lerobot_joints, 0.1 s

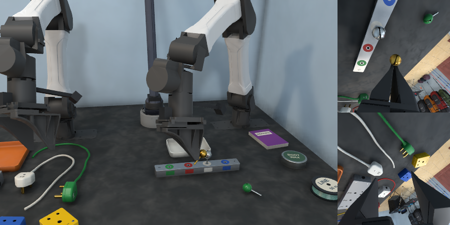R joints -6 -17 123 47 88 36, 334 -298 113, 45 -2 -89, 60 75 28, 75. L joints 47 18 97 46 104 -27, 371 56 76, 40 -7 -91, 87 32 36, 3. Camera 969 -110 439, -91 15 -38, 16 99 1
{"right_j1.pos": -6.0, "right_j2.pos": -16.8, "right_j3.pos": 123.1, "right_j4.pos": 47.2, "right_j5.pos": 88.3, "right_j6.pos": 36.1, "right_grip.pos": 100, "left_j1.pos": 47.0, "left_j2.pos": 17.7, "left_j3.pos": 96.9, "left_j4.pos": 45.7, "left_j5.pos": 104.3, "left_j6.pos": -27.4, "left_grip.pos": 4}

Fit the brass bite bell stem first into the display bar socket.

{"right_j1.pos": -6.0, "right_j2.pos": -16.8, "right_j3.pos": 123.1, "right_j4.pos": 47.2, "right_j5.pos": 88.3, "right_j6.pos": 36.1, "right_grip.pos": 100, "left_j1.pos": 51.0, "left_j2.pos": 21.3, "left_j3.pos": 92.1, "left_j4.pos": 52.9, "left_j5.pos": 109.1, "left_j6.pos": -32.1, "left_grip.pos": 0}
